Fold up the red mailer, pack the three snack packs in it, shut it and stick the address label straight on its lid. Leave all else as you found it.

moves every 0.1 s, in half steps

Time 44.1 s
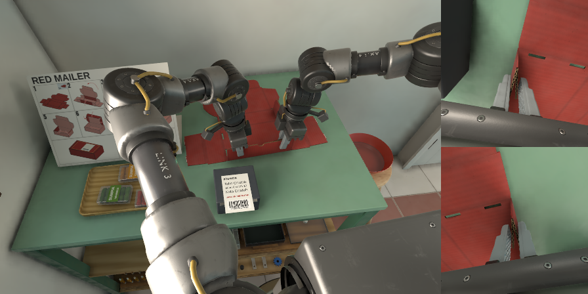C552 R543666379487599497517500402013e608577364 L508666373514599502482500598014e457575332

R497500516 L499500516
R496498520500500500522 L496500520500500500522
R497498522 L495498522
R502500521 L492500520
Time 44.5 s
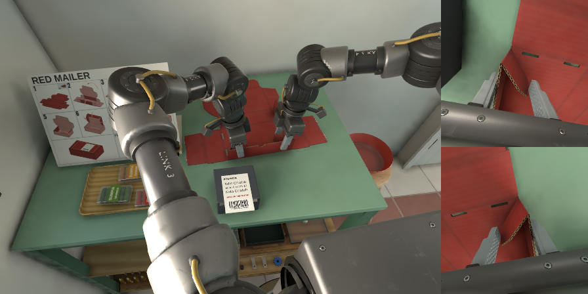C552 R543666382487599497518500402050e606577364 L508666376514599502482500598050e459576333

R512500516e506492502 L484500512499500502497
R524500510501500498500 L473500500499500504500
R539498508502500492500 L460500494500500508500
R548502507502500486500 L453500490498500512509
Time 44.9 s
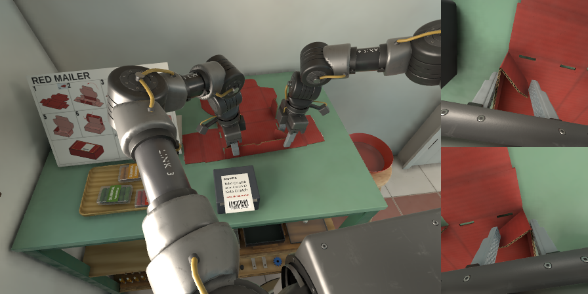C552 R547666386489599498518500402050e608576364 L503667378511599502483500598050e458575333

R544498507502500486500 L458498493498500512500
R540494506502500488500 L464496493498500512500
R537474509504500489500 L466484496498500512500
R532450512504500489526 L463462497498500512496
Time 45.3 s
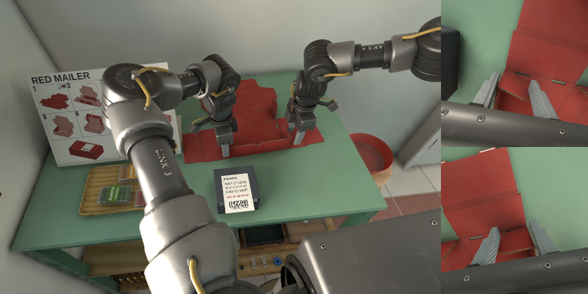C552 R554666387496600499518500402050e609573364 L496666377504600501483500598050e457572332

R506430514501500496500 L472438504499504510500
R472428514498500506500 L481426513501514509500
R430456518495500515500 L491444537505536510500
R397492521494500525500 L494472561510560514500
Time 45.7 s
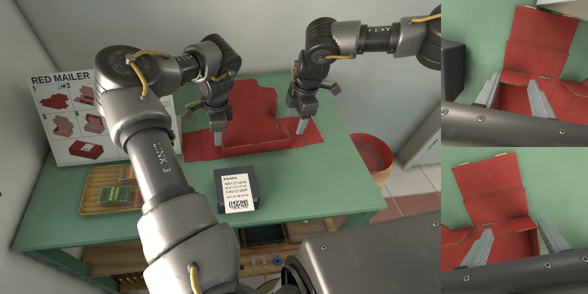C552 R551652390495600499517500402076e606566363 L490653380496600502493497600046e459564332

R386526517495500530500 L495494576514576517500e552480516
R394548511495500530500e454552492 L495500582516582517500e548486515
R406566500496500528500 L498502581516584517500e542490513
R418574493496500526500 L500498582517586518500
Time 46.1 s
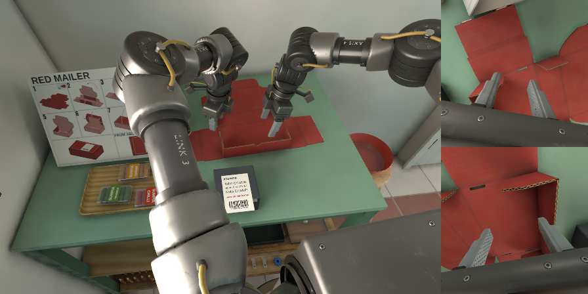C552 R530660393476597495518499402076e596576361 L489652395490598515547491588046e469561335

R438574489498500520500 L500500580517586518500
R460562494500500513500 L500502582517584518500e514520510
R482546497 L501502578516580517500e506528508
R494536498 L503502572516574515500e500530506
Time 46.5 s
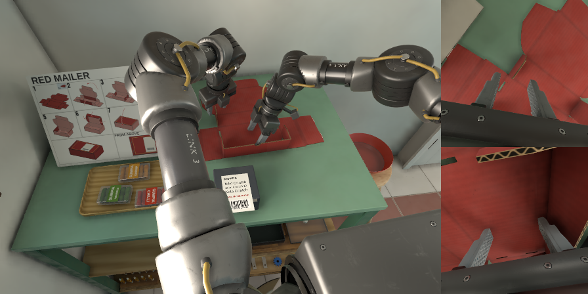C552 R521673391467594494518500402076e592587360 L489653411492595531588492547046e472563337

R500524500 L502500555513558512500e497524503
R500524500499500502500 L501504538508538509500e495526503
R500526500 L500504521505520504500e495514503
L499506510
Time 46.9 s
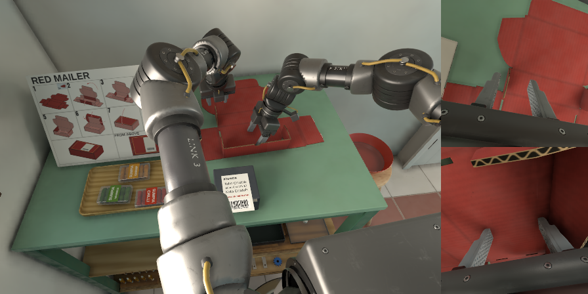C552 R521673391465594494518500402076e592588360 L490652419496592539598497518046e473568338

hold
hold
hold
hold
L498506508
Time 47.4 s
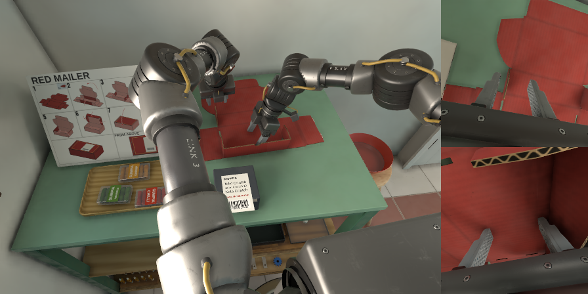C552 R521673391465594494518500402076e592588360 L490652419496592540598497517046e472567337

hold
hold
hold
L486520512498502499495
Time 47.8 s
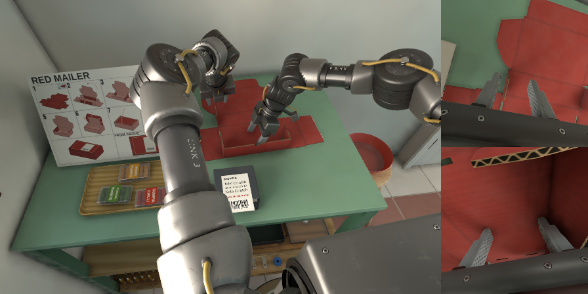C552 R521673391465594494518500402076e592588360 L490653420496592540598496517046e472568338

L477538520498504499500
L478558516
L491564510500502500495
L499554504
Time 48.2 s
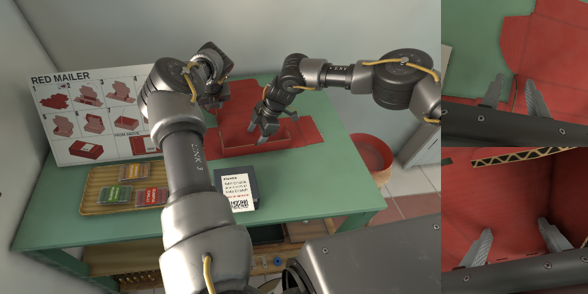C552 R521673391465594494518500402076e592588360 L487663422497592539599496515036e473575339

L501540504500500500495
hold
L497510503500500500495
hold
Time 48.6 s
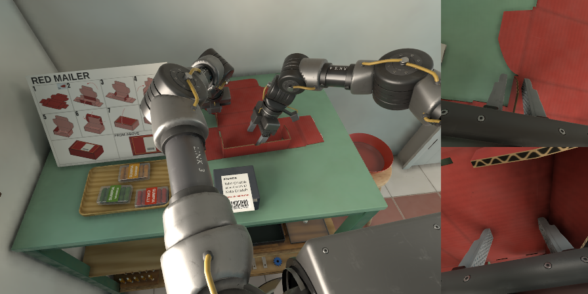C552 R521673391465594494518500402076e592588360 L487666422497592539599497515026e474579339

L499504504500500500495
hold
L499504504500500500495
hold
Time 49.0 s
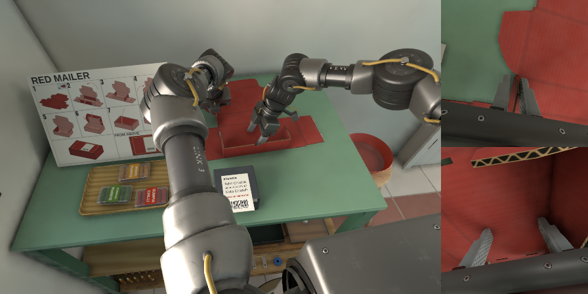C552 R521673391465594494518500402076e592588360 L487666422497592540599497515016e474578339

L499504504498500499495
hold
L499506504500500500497
L497504503500500500500
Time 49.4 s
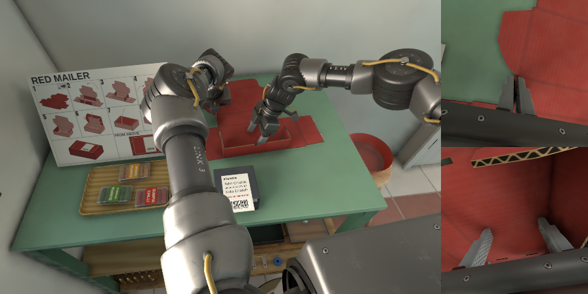C552 R521673391465594494518500402076e592588360 L487666422497592540599497515005e474579339

L497504503500500500497
hold
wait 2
L497502503
L497498497502500501505
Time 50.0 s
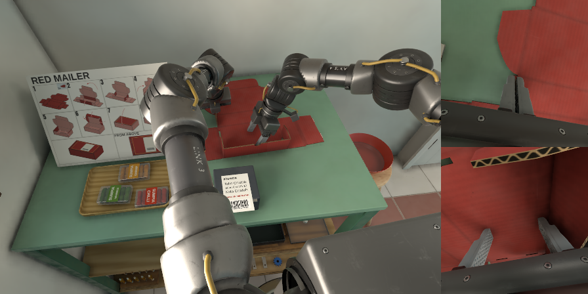C552 R521673391465594494518500402076e592588360 L487666422497592540599496515002e474579339

L500492487503500503500
L500484473503500503500
L504480461503500503500
L508480454503500503500e452478479
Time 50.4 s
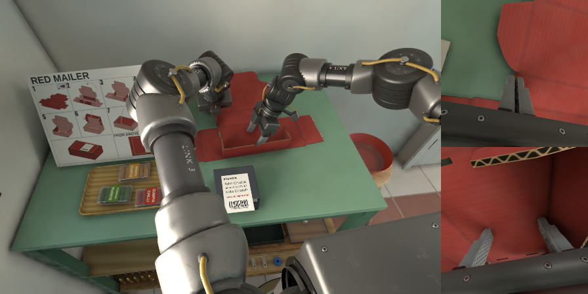C552 R520673391465594493519500402076e592588360 L487664418495589545599498516003e467574337

L511484451503502503500
R503526503501504498500 L512492447503504505500
R503526505 L512502447501504503500
L512514447501504504500
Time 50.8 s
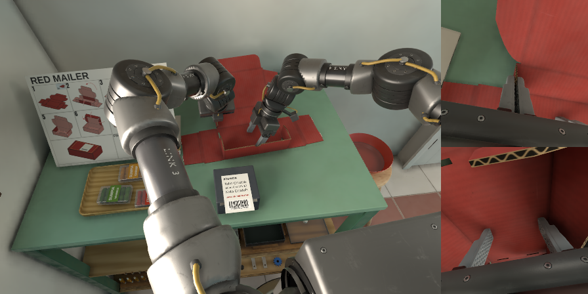C552 R520673390466594493520500402075e592588360 L488661410491585552599500517003e459572333

L512522447501504504505
L512534449501504504500
L510542455499504504500
L507548464
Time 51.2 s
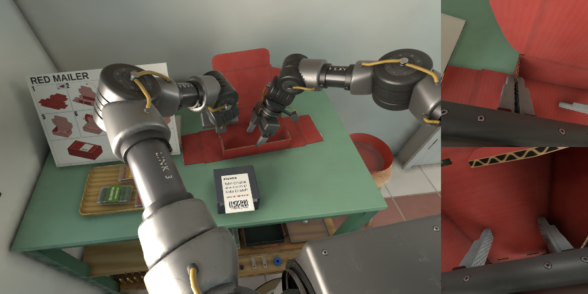C552 R520673390465594493520500402075e592589360 L490663401489581557599502517003e455573331

L505548476493504502500
L504544489
R503522505 L501536498
R503498505 L501530504
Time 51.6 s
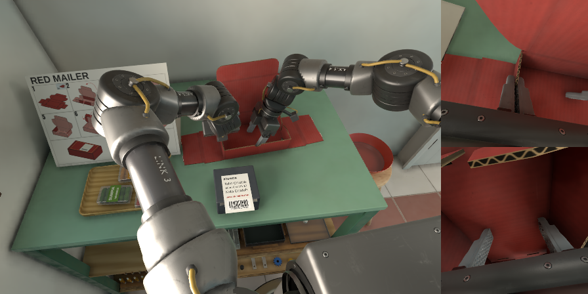C552 R520673391465594493519500402075e592589360 L490667397489581557599502516003e454575331

R501468504
R501420504
R507390504503496499495
R531404509509476492500
